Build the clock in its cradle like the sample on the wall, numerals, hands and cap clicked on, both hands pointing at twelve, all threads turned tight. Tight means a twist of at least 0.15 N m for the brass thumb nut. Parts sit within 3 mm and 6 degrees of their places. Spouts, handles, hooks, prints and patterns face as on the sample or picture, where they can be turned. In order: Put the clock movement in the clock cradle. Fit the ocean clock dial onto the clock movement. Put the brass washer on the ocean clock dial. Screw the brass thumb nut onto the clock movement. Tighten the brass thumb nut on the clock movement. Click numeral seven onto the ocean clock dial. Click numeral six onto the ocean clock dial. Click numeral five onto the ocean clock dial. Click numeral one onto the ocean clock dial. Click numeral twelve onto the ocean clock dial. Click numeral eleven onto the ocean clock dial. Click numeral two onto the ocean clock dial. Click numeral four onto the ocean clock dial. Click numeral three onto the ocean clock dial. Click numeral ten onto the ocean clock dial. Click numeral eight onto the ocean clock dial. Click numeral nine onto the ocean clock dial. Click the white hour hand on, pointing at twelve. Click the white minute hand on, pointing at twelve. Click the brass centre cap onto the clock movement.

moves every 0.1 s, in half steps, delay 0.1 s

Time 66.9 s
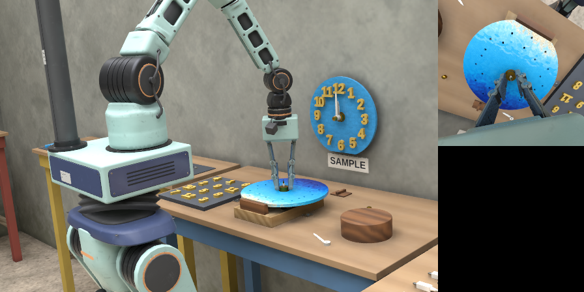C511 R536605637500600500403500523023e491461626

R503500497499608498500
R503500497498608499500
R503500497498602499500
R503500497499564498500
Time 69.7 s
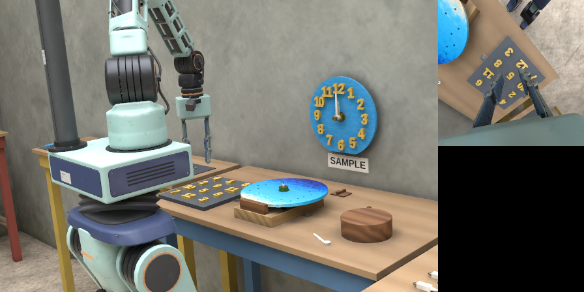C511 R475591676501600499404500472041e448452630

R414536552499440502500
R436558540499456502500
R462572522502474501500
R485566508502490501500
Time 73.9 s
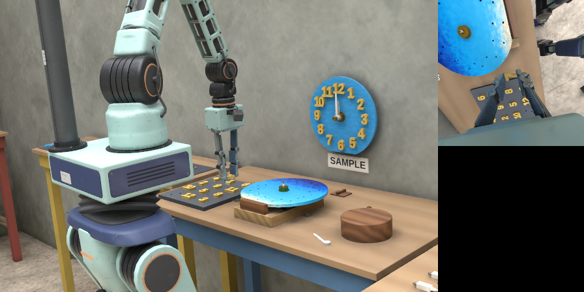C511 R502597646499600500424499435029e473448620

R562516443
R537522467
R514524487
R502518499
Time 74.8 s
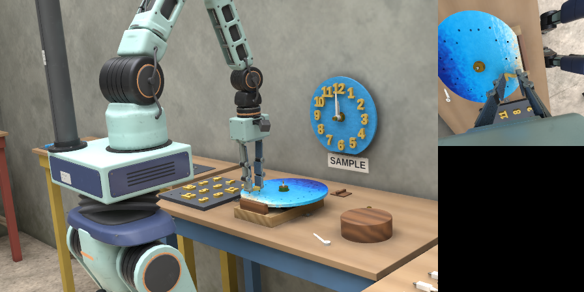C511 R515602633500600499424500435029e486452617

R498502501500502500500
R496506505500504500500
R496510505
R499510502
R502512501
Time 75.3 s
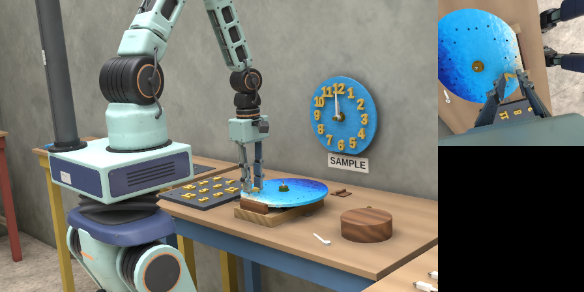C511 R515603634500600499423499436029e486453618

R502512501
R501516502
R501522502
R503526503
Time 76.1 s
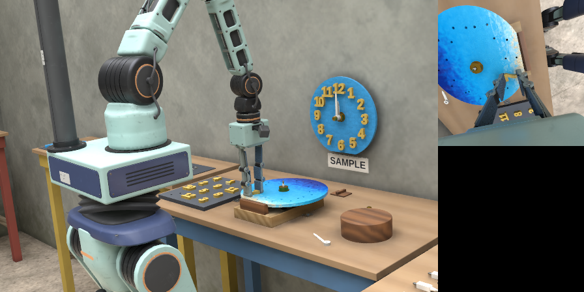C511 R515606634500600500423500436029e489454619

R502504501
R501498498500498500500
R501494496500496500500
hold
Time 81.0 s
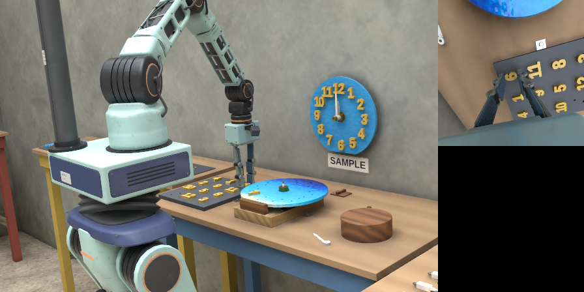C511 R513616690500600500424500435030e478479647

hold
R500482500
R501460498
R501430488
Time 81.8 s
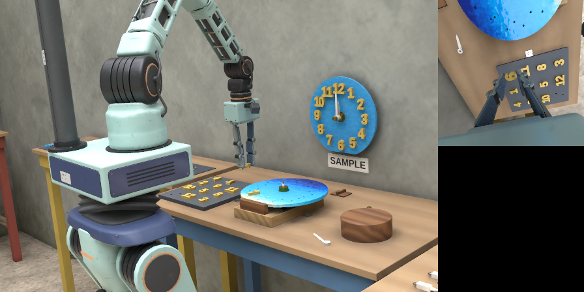C511 R514597680500600501424501435029e475464637

R516496373
R516504373
R515504375
R515504375500502500500
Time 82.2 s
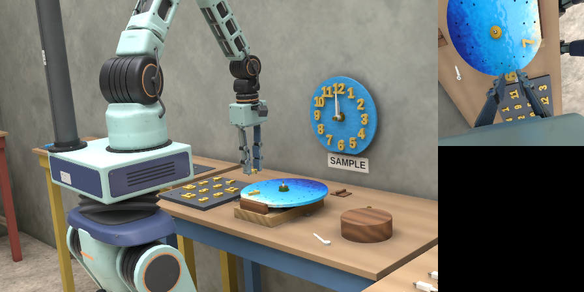C511 R517596653500600501424501435029e479454624

R514504379
R513510391
R510516414
R506522450
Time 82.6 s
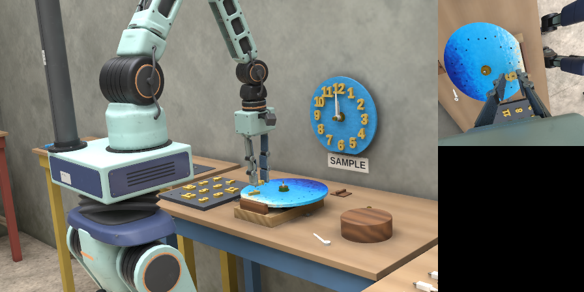C511 R520598628500600501424501435029e485449612

R502524480
R501518496
R502508501
hold
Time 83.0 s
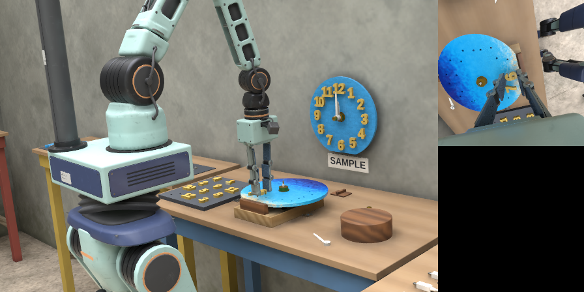C511 R520602623500600501424501435029e490451610

R500500500
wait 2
R498504499
R498508499498500499500
R500510500
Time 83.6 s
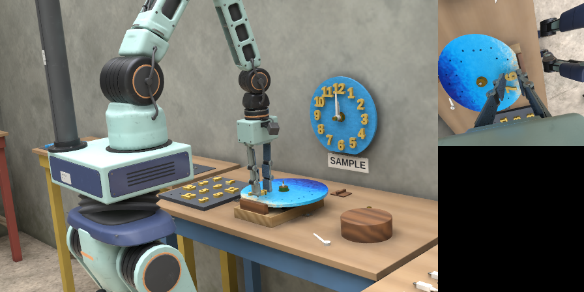C511 R520602623500600501424501435029e491451610

R500510500
R502512501
R503512503
R503516505
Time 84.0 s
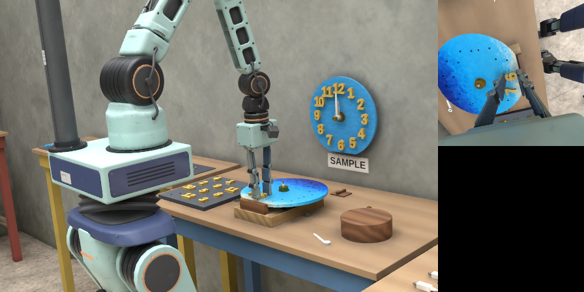C511 R520605623501600500424500435029e492453612

R505522506
R505526506
R507528506
hold
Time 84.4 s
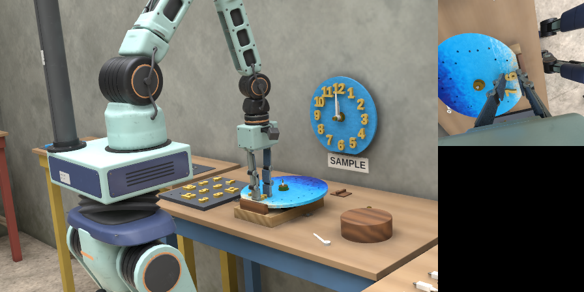C511 R520606623500600500424500435030e493454613

hold
R507516506
R503506505
R501500502
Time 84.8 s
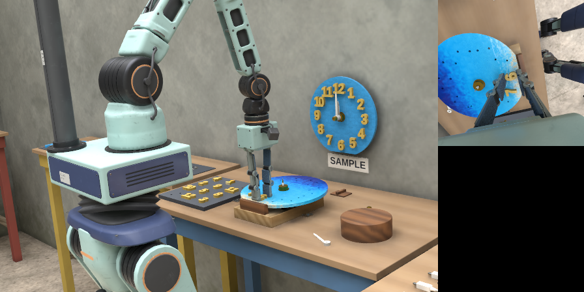C511 R520606623500600500424500435029e493454613

R500496500
hold
R500496500
hold
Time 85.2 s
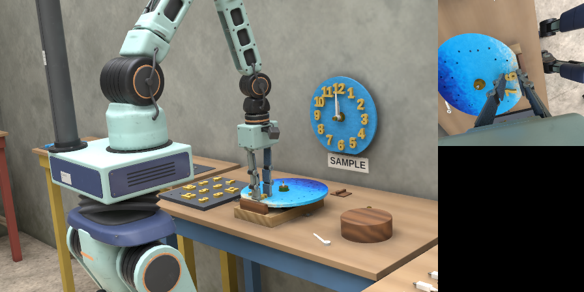C511 R520605623500600499424499435029e492453613

hold
R500498500502500499510
hold
hold
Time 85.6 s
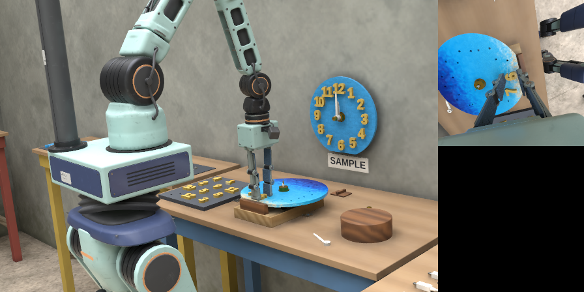C511 R520605623500600500424500435037e492453612

hold
R500496500
R499482502
R496470507
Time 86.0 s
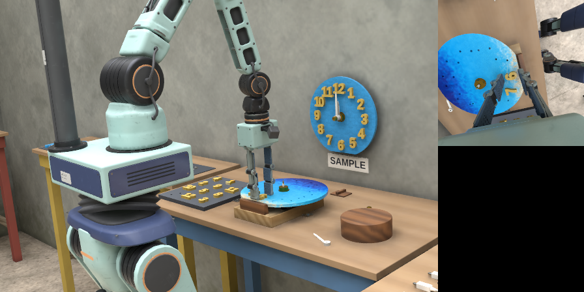C511 R520604623500600500424500435040e492453612

R479474529500500500503
R461484555498500499503
R444494584
R434498599
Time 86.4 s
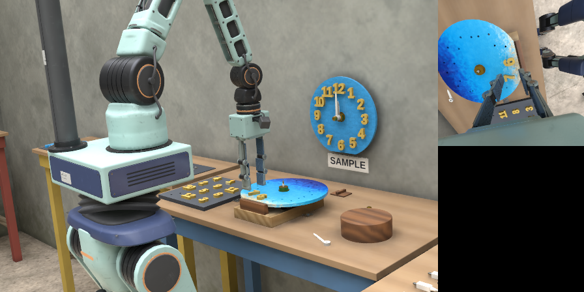C511 R514599632501600500424500435043e484449614

R428500606
R425500607
R425500609e448516541
R427500608502498501500e451518540
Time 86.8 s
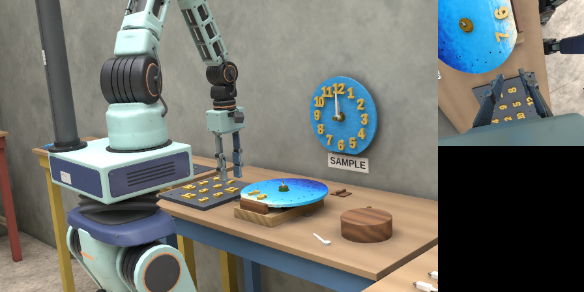C511 R499599655501600499424500435043e470452626

R427500608
R429506602
R443526583
R463546556
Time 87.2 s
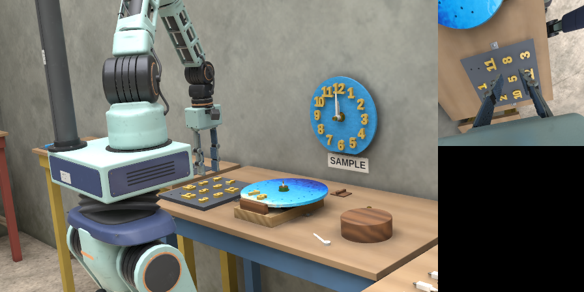C511 R483600679501600499424500435043e458457635

R481548528
R495534509
R502518501
hold
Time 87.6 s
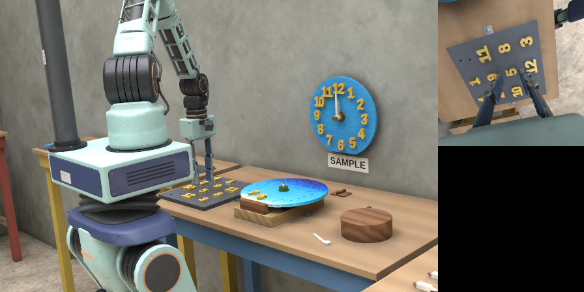C511 R480609684500600500424500435043e456465643

R500502500
hold
hold
R500516500
R500532500
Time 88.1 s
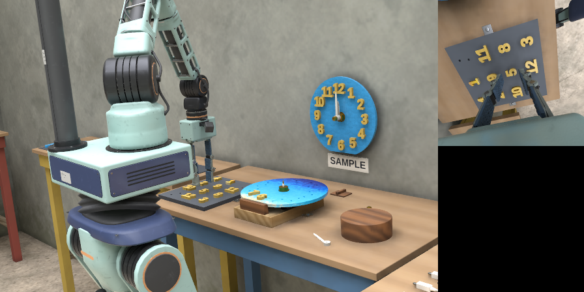C511 R480609684500600500424500435043e456466643

R500532500
R500524500
R500512500
R498506499
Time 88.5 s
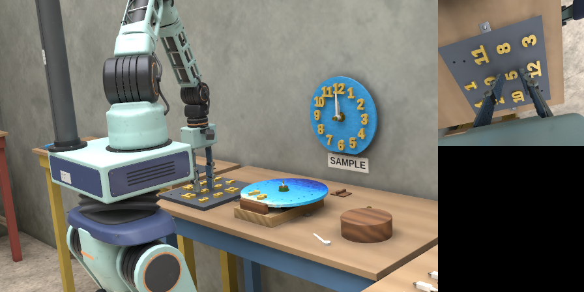C511 R480615684500600500424500435043e457470646

hold
hold
R500500500500498500460
R500500500500498500460
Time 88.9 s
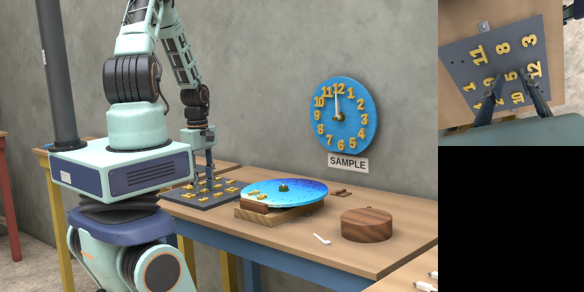C511 R479616684500600500424500435043e458470647

R500500500500500500460
R500500500500502500465
hold
hold
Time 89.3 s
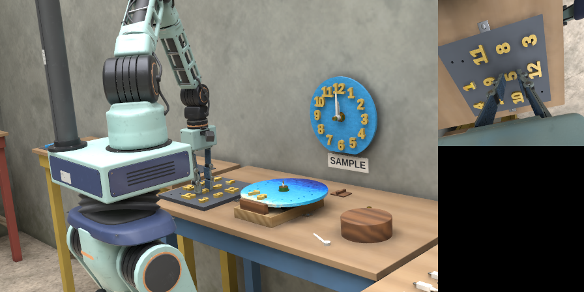C511 R479616684500600500424500434030e458470647

hold
hold
R500482500
R502458499
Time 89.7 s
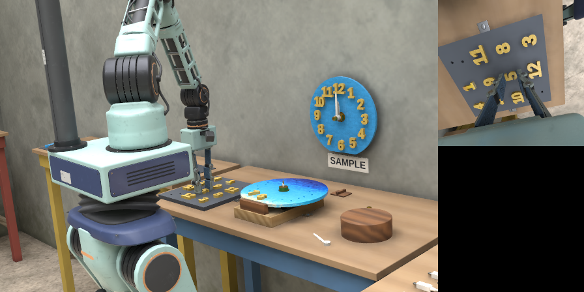C511 R479616684500600500424500435029e458470647

R508428488
R519410476
R540424447
R563454420
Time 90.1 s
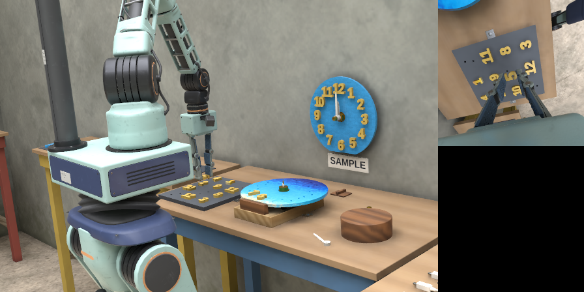C511 R481602682500600501424501435029e456460638

R575482405
R577498399
R578504398
R580502396
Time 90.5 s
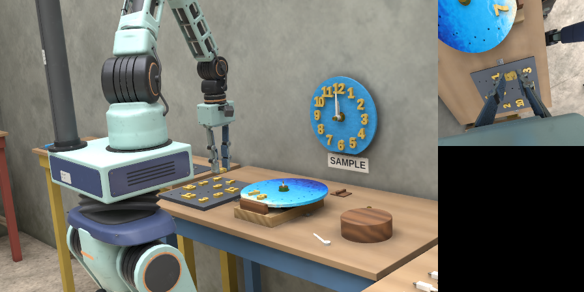C511 R496596662500600501424500435029e466452627

R581502394
R578502398
R575504399
R577504399501502498500
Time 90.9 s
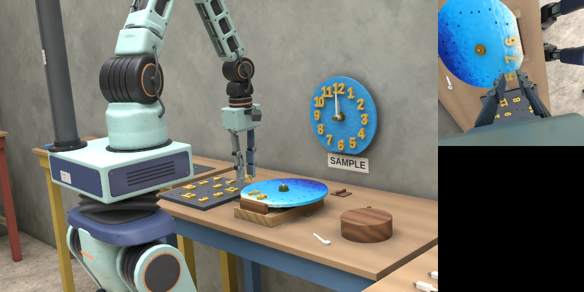C511 R513596639500600501424500435029e479449617

R567508411
R554514428
R533522459
R513526483
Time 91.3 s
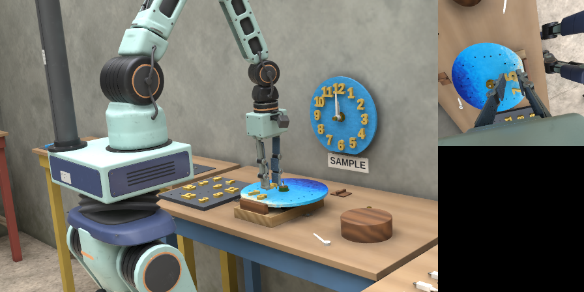C511 R527598619501600501424501435029e491449607

R503518497
R500508500
hold
hold
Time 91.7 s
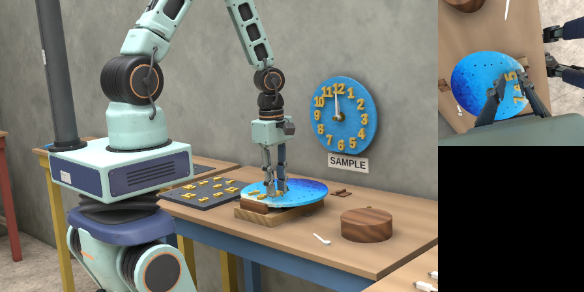C511 R529602617501600501424501435029e495452608

hold
R500504500
R499508498498498499500
R498510499
R500510500
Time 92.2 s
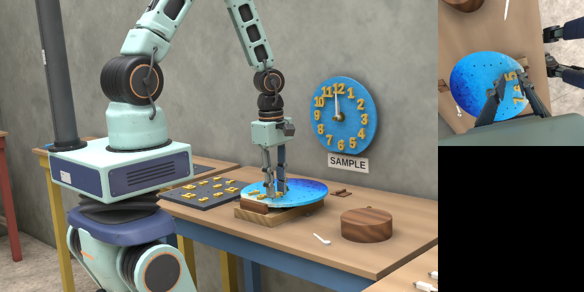C511 R529603617501600500424501435029e496453608

R502510501
R502512501
R501516502
R501522502
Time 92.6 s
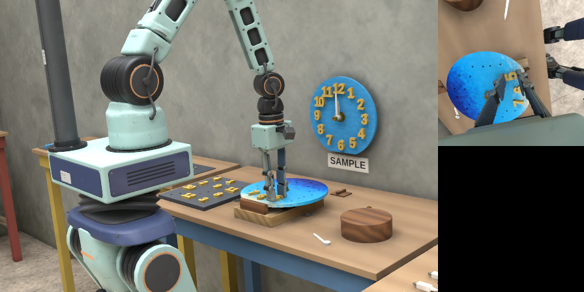C511 R529605617501600500424501435029e497454609

R503526503
R503528503
R503528503
R503524503
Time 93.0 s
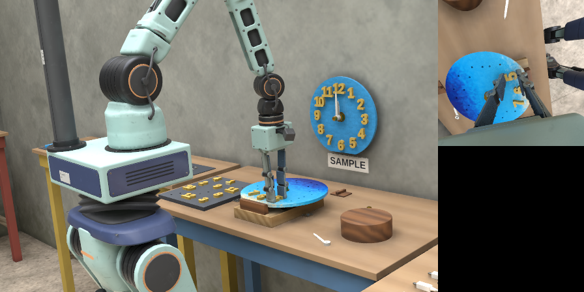C511 R529606617501600500424501435029e498455609

R503516503
R501506502
R501500502
R499494502
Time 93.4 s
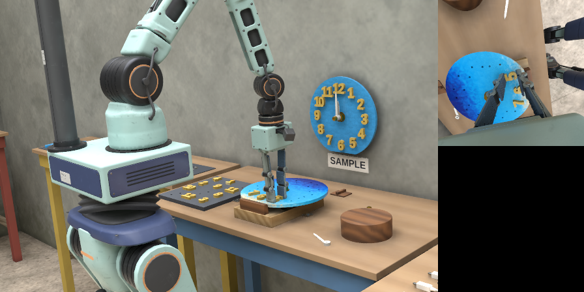C511 R529606617501600500424501435029e498454609

hold
R500496500
hold
hold
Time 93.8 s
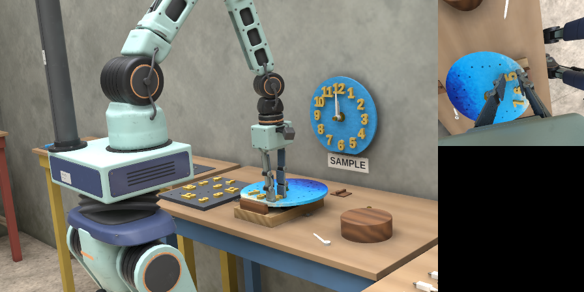C511 R529605617501600499424500435029e497454610

hold
R500500500
R500502500502500501510
R500500500502500501509
hold
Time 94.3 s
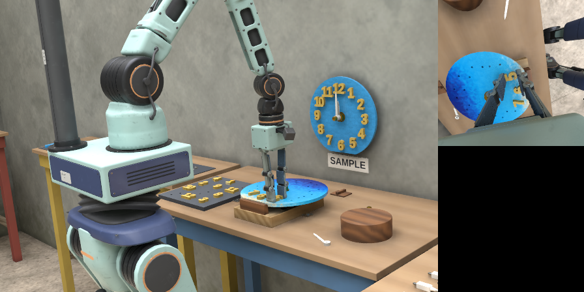C511 R529606617501600500424500435029e497454609

hold
R500498500500500500503
R500484500
R499464504
